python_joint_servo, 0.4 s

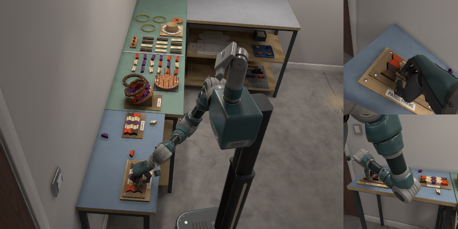R joints 12 18 -47 114 -9 -88 63, 441 -4 33, 0 7 -100, 98 -21 -2, 7, tips 18 31 107, 18 61 108, 6 45 63, -10 42 56, -22 42 51. Torso joints 826. Base. Camera 570 1023 1433, -18 -72 -67, -98 20 5
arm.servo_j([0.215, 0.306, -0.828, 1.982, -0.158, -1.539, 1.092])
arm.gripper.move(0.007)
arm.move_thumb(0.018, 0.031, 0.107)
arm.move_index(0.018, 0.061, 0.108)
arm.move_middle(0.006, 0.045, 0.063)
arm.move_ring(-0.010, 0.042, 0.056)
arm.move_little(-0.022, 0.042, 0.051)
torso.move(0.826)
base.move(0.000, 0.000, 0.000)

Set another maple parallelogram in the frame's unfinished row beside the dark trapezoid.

arm.servo_j([0.210, 0.307, -0.829, 1.980, -0.161, -1.531, 1.095])
arm.gripper.move(0.000)
arm.move_thumb(0.018, 0.036, 0.103)
arm.move_index(0.020, 0.053, 0.104)
arm.move_ring(-0.010, 0.042, 0.057)
arm.move_little(-0.021, 0.042, 0.051)
